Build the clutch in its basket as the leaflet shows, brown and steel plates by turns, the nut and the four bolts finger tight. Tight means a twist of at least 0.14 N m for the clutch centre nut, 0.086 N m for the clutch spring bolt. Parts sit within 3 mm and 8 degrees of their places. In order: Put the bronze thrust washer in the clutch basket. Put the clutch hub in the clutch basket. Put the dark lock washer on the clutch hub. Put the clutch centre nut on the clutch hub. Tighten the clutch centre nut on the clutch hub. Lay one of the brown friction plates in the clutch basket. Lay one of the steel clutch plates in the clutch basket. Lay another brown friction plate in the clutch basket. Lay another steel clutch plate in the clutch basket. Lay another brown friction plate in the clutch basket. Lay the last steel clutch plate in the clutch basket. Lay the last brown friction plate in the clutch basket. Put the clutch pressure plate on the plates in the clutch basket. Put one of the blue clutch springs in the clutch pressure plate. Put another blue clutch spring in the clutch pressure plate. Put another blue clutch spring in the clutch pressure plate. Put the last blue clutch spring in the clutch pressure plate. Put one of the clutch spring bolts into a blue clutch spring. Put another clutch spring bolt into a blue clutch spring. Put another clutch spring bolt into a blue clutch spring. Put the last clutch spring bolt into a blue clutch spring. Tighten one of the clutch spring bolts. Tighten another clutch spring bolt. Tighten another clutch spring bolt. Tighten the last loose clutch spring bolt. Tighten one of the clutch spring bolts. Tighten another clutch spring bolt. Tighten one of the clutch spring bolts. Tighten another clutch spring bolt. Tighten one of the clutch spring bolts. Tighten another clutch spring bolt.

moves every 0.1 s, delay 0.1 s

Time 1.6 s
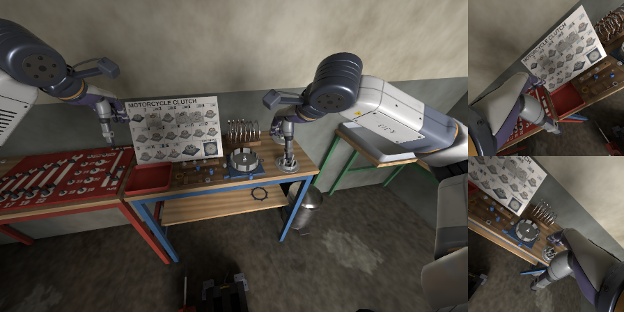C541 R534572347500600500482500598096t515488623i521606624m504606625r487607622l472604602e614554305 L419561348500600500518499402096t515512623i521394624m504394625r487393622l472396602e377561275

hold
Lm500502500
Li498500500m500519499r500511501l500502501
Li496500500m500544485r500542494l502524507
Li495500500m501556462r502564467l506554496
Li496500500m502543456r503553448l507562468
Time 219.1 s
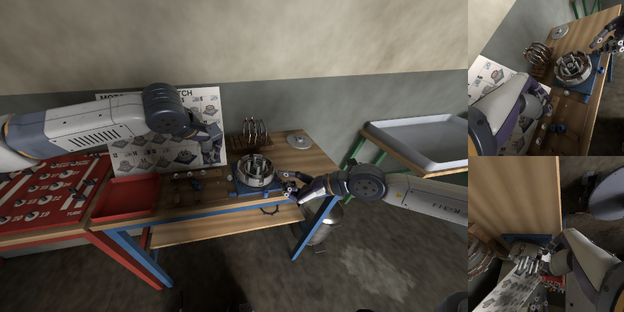C541 R539603342418502557494599488004t515533624i516561626m507543574r490540566l478539560e638557263 L484583343499600501448500414002t515466625i516441625m507456575r490460566l479461560e394542291

R502488501500499498500
R501485504500498496500
R500483513499496490500
R498483523498494483500
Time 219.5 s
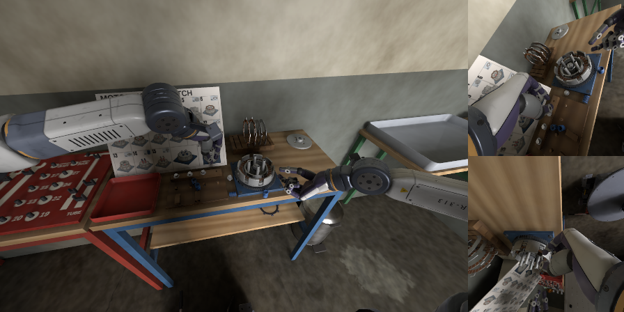C541 R540598343417506556499599487004t515533624i516561626m507543574r490540566l478539560e637557265 L484583343499600501448500414002t515466625i516441625m507456575r490460566l479461560e394542291

R496483533497491477500
R494484539497490473500e475494561 Le500500500
R493483541497489471500
R493482542497489470500
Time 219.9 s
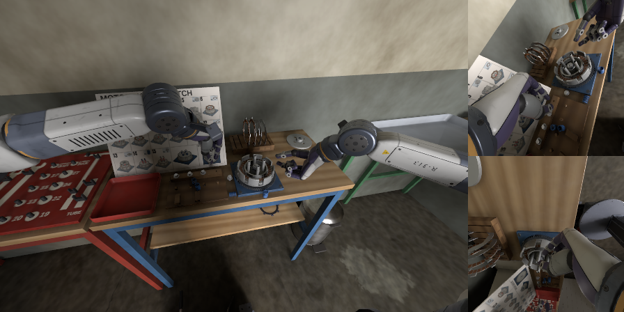C541 R538593354417532546529595486004t515533624i516561626m507543574r490540566l478539560e631557281 L484583343499600501448500414002t515466625i516441625m507456575r490460566l479461560e394542291

R492484541497489470500
R491484542497489470500
R491485541497489471500
R491485541498489470500
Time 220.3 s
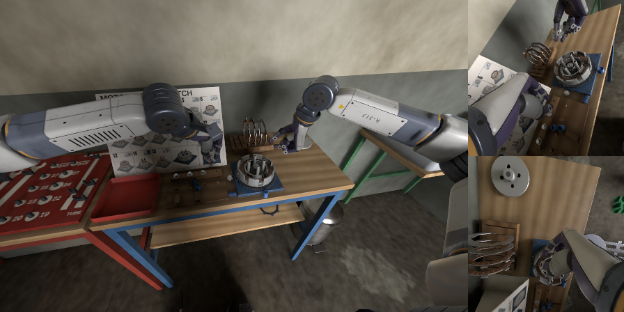C541 R536586373434570529571570491004t515533624i516561626m507543574r490540566l478539560e607547311 L484583343499600501448500414002t515466625i516441625m507456575r490460566l479461560e394542291

R491486541498489470500
R490486541498489470500e433473529
R490486541498489470500
R490487540498489470500
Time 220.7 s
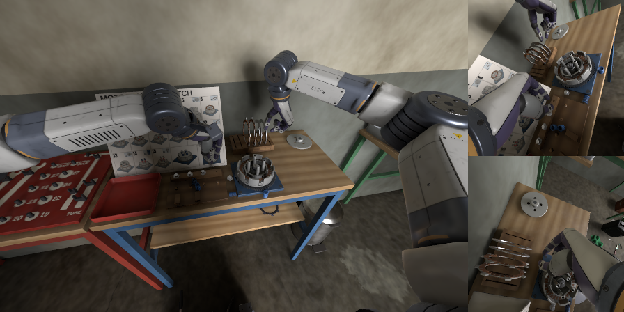C541 R533581389465592517594534504004t515533624i516561626m507543574r490540566l478539560e580536323 L484583343499600501448500414002t515466625i516441625m507456575r490460566l479461560e394542291

R491490538498490472500
R492493533498491475500
R495501521500494484500
R498508510501497493500
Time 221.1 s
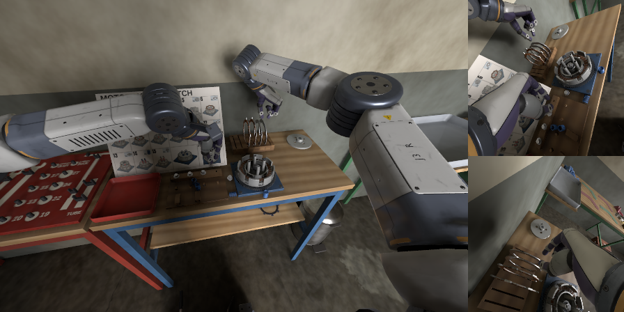C541 R531577403499599510599499516004t515533624i516561626m507543574r490540566l478539560e554535327 L484583343499600501448500414002t515466625i516441625m507456575r490460566l479461560e394542291

R502508504
hold
hold
hold
